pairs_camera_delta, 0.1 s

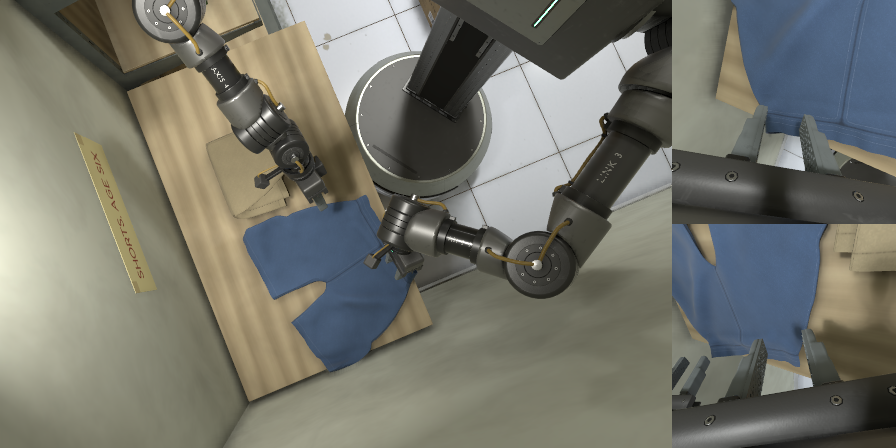R -43 -58 1127, 25 46 85, -49 -69 53, 38. L 134 97 1124, -2 50 87, -42 -79 45, 35. Base. Camera 1226, 0 -7 -100

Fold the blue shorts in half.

R: position x=-30 y=+8 z=-6 rotation rx=+4.0 ry=-2.7 rz=-3.6 grip=+2 | L: position x=-9 y=-13 z=-4 rotation rx=+4.3 ry=+2.2 rz=+0.8 grip=+3 | base forward=+0 left=+0 turn_left=+0.0
